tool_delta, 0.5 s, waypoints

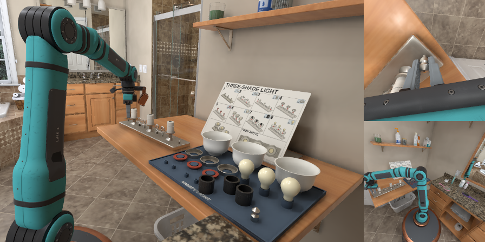R -281 300 1186, 0 100 0, -18 0 98, 17. Base. Camera 1156, 1 26 97, 100 -5 0

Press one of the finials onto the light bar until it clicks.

R500500511500500500483
